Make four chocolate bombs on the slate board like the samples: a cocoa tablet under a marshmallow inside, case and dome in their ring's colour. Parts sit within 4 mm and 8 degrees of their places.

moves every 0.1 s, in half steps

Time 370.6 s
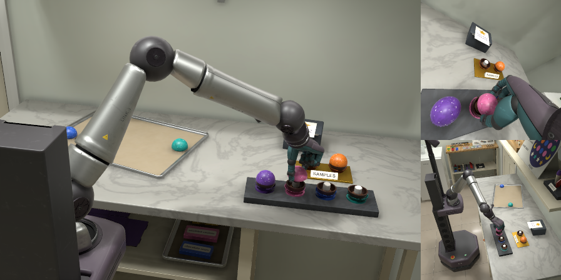C526 R568668550500600500565500576032t515513625i515575625m506545563r490543556l478542551e473582517

hold
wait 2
R496498499
R494498500
hold
hold
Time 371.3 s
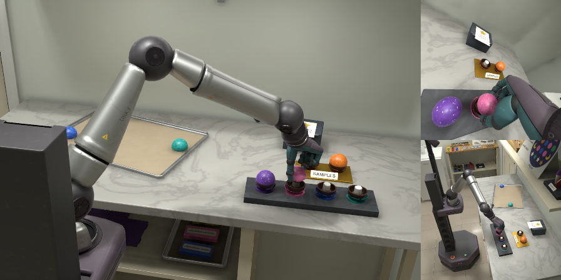C526 R568668550500600500565500576032t515513625i515575625m506545563r490543556l478542551e472581517

hold
R499510498
R501522497
R501530497
R499526498
R498518501
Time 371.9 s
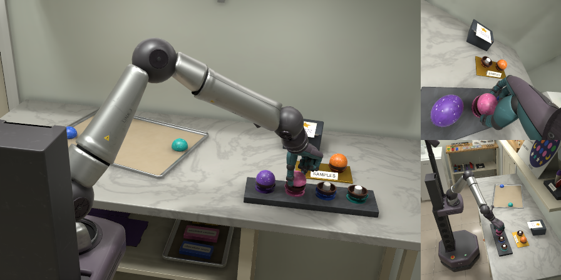C526 R568673550500600500565500576032t515513625i515575625m506545563r490543556l478542551e474583517

R498512501
hold
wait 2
Rt500507499i501494499
R497498497t501500500i500499500
R497496497t500498500i500502500
